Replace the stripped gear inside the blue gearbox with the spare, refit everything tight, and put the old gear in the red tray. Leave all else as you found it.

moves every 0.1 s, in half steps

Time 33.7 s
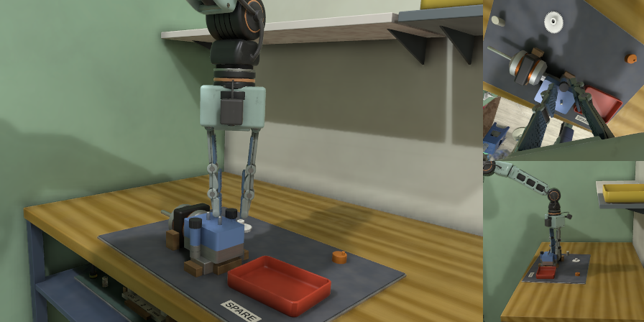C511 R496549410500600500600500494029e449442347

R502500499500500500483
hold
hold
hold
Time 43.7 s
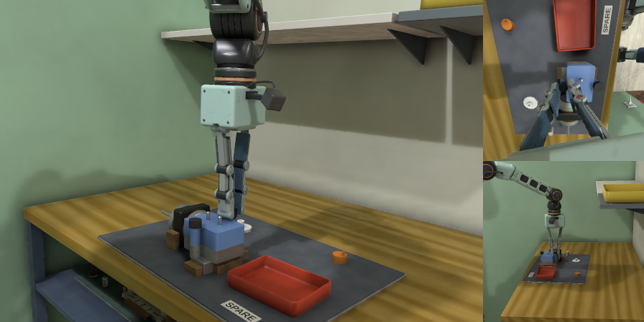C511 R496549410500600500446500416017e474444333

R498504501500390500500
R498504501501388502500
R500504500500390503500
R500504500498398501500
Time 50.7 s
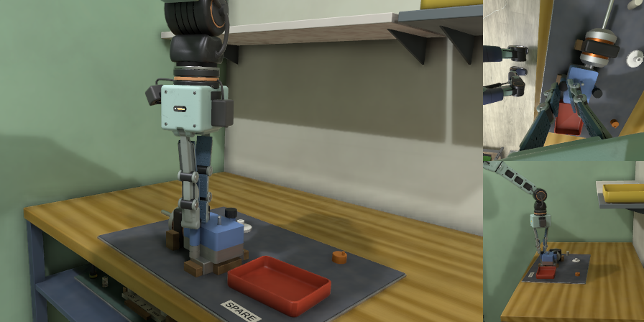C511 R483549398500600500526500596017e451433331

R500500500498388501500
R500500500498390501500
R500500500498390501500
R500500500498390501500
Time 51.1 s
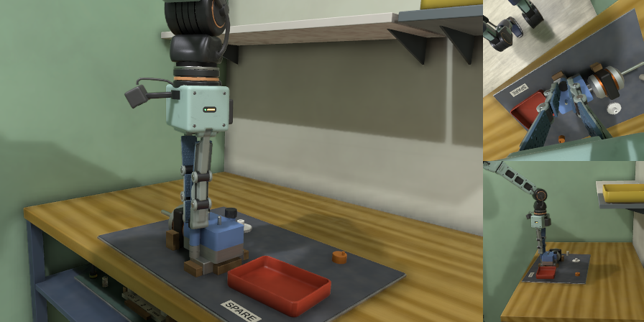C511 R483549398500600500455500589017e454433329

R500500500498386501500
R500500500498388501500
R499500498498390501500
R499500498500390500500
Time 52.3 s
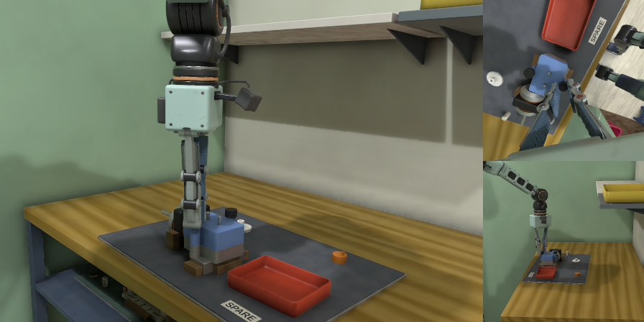C511 R483549398500600500495500400017e467436324

R500500500498390501500
R500500500498390501500
R501500502498398501500e536514490
R501500502500438500500
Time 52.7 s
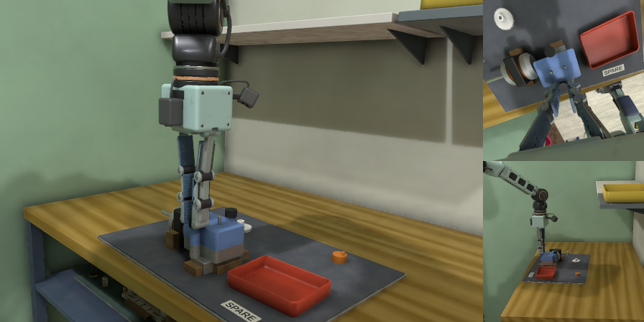C511 R483549398500600500562500421017e473438321

R500500503500478500500
R498500501
hold
R498500501500502500512
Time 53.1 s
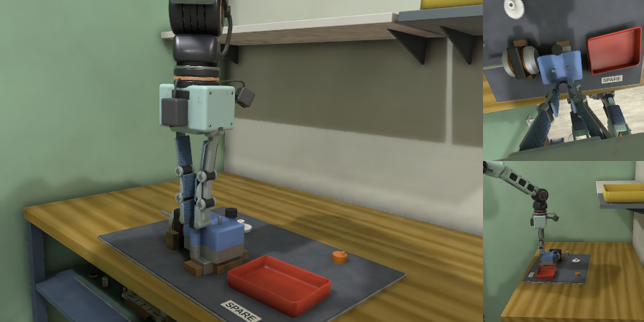C511 R483549398500600500575500434017e474438321

hold
R500500500500500500500
hold
R500500500500508500500
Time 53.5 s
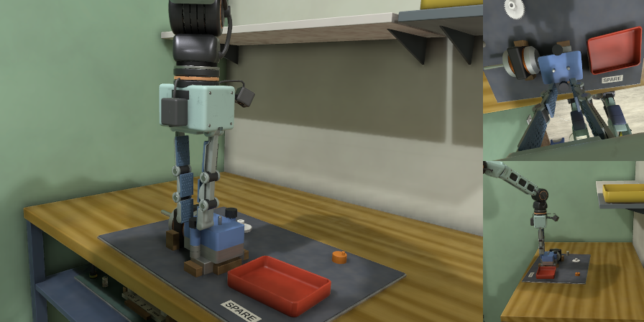C511 R483549398500600500575500434029e474438321

R500500500500546500500
R502500499500586500500
R500500497500608500500
R500500500500612500500
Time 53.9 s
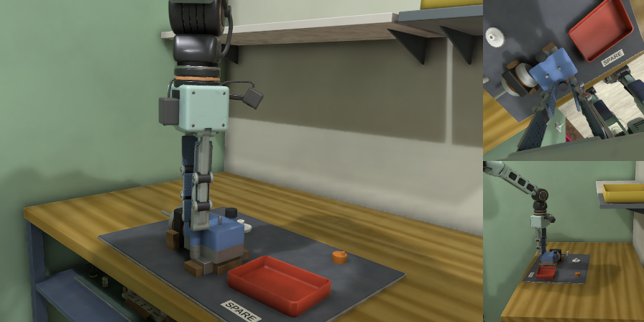C511 R483549398500600500531500405029e470437322

R500500500499612498500
R500500500499612498500
R500500500500610500500
R500500500500610500500
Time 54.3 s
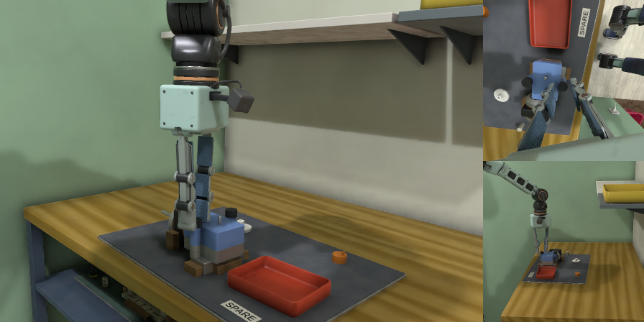C511 R483549398500600500450500414029e464435325

R500500500500610500500
R500500500500612500500
R500500500499610498500
R500500500499612498500
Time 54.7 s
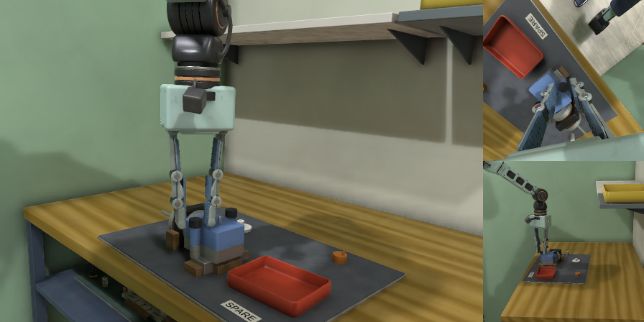C511 R483549398500600500402500479029e460434327

R500500500500612500500
R502500499502612499500
R500500500499610498500
R498500501500610500500
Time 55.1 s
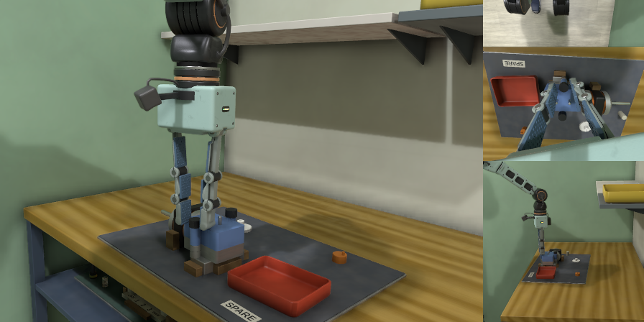C511 R483549398500600500419500558029e456434329

R500500500500612500500
R502500499500612500500
R500500500500610497500
R500500500500610497500
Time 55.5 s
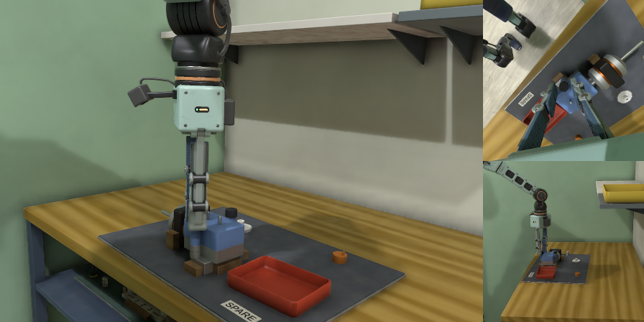C511 R484549398500600500479500598029e452433331

R498498501500612500500
R501498502500614500500
R500500500500612500500
R499502498502610499500
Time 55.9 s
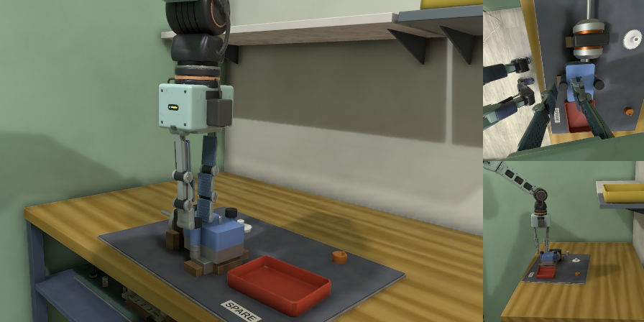C511 R483549398500600500567500574029e448433332

R500502500500610497500
R500500500500602500500
R500498500500562500500
R502500499500522500500
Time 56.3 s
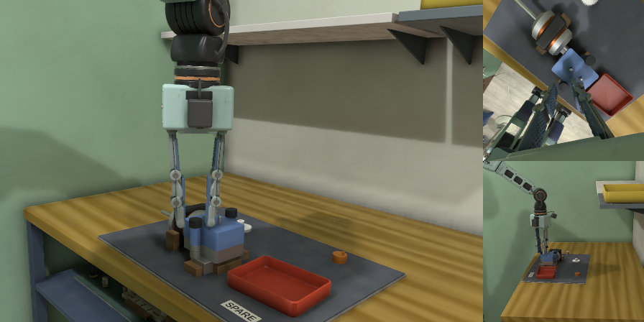C511 R483549398500600500599500515029e445434334

hold
R500500500500500500483
R500500500
hold
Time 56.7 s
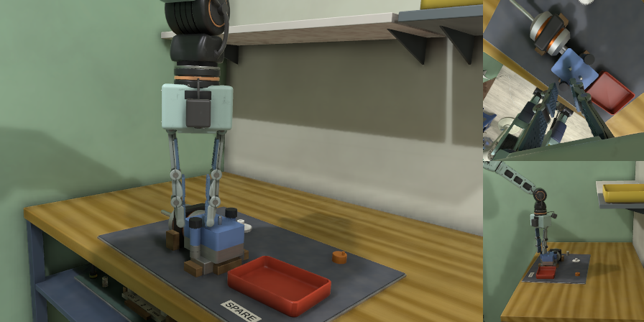C511 R483549398500600500599500514023e445434334

hold
hold
hold
R500500500500492500494
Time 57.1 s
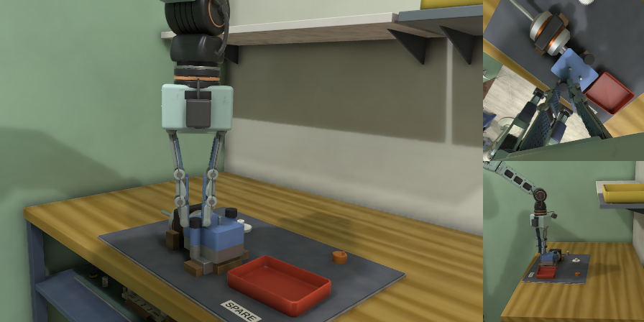C511 R483549398500600500599500514017e445434334

R500502500500454500500
R500502500500412500500
R500502500500394500500
R500502500500390500500
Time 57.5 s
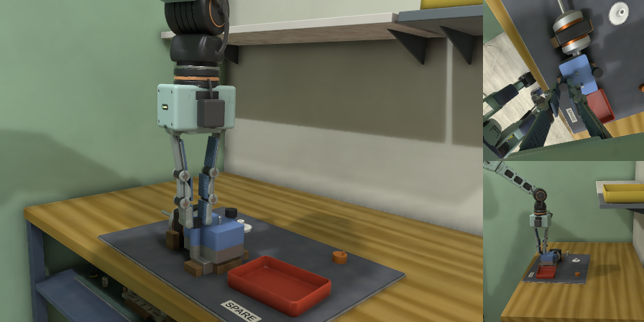C511 R483549398500600500577500563017e447433333

R500502500498390501500
R500502500498388501500
R499502498498388501500
R499502498498388501500
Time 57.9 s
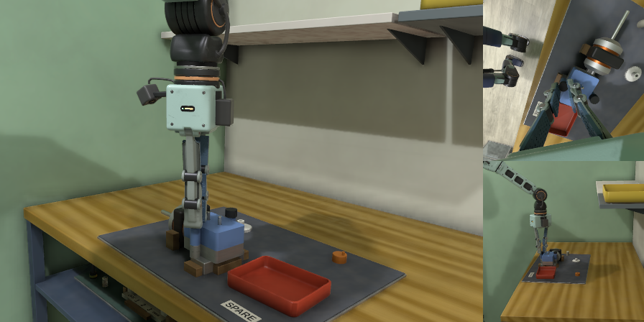C511 R483549398500600500505500600017e451433331

R499502498498390501500e525502489
R499502498498388501500
R499502498498386501500
R499502498498388501500
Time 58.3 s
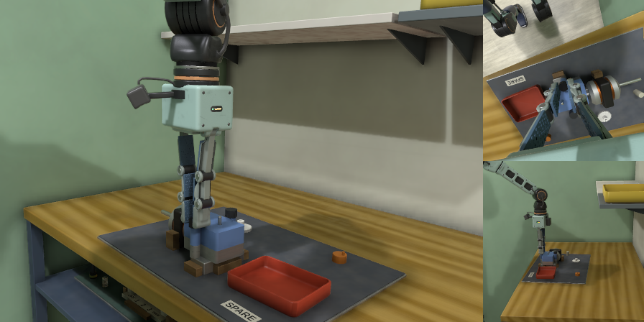C511 R483549398500600500429500571017e455434329

R499502498498388501500
R499502498498388501500
R499502498498390501500
R500502497498390501500
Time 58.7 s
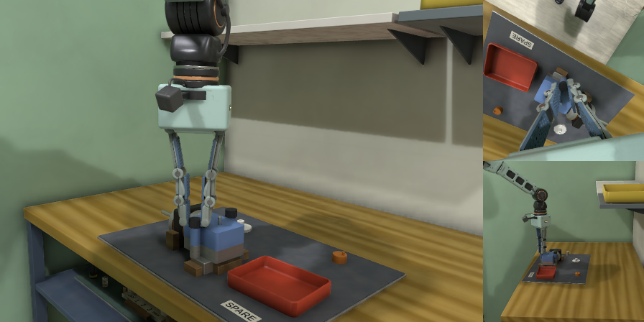C511 R483549398500600500400500496017e459434327

R500502497498386501500
R500502497498388501500
R500502497498390501500
R500502497498388501500
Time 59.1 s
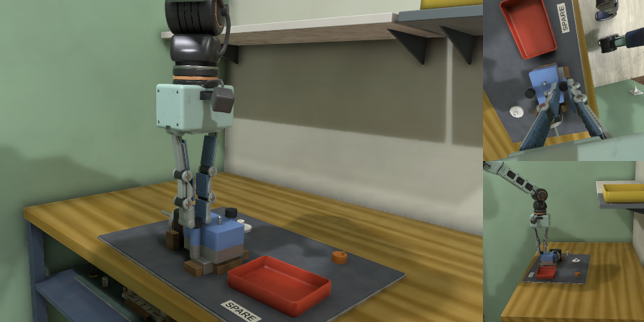C511 R483549398500600500429501429017e463435325

R500502497498390501500
R502502499498388501500
R502502499498390501500
R500502500498388501500
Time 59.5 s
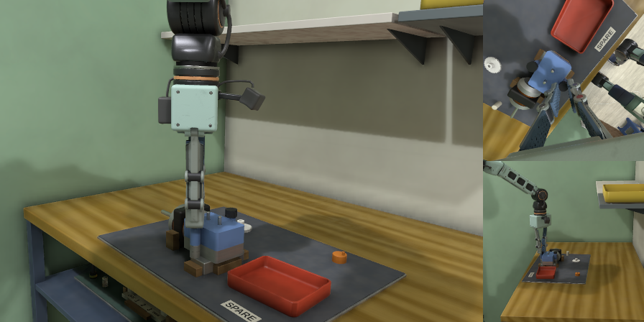C511 R483549398500600501515501401017e469436323

R500502500498388501500
R500502500500398500500
R500502500500436500500
R500502500500476500500
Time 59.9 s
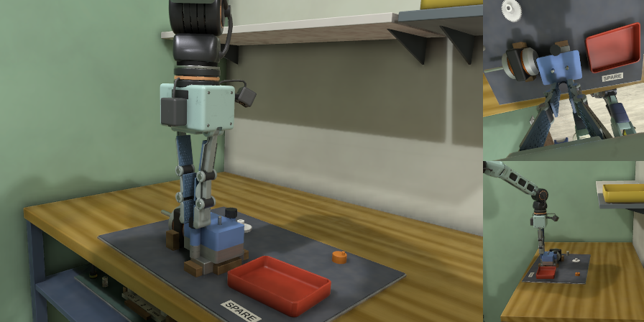C511 R483549398500600500574500433017e474438321

hold
hold
R500502500500502500512
hold
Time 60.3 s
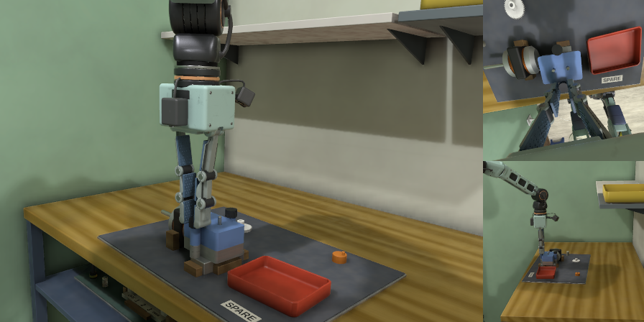C511 R483549398500600500575500434019e474438321

R500502500
hold
R500500500500524500500
R500500500500568500500
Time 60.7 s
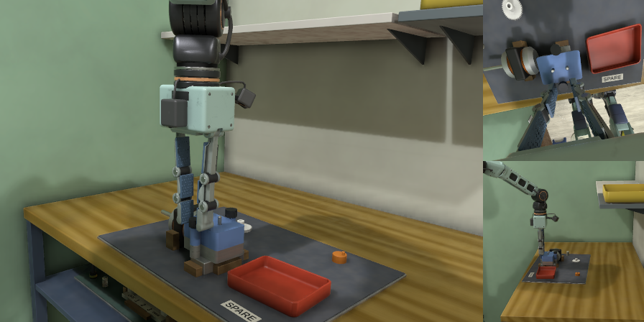C511 R483549398500600500571500429029e474438321

R500500500499600498500
R498498501499610498500
R500498503500610500500
R501500502502612499500
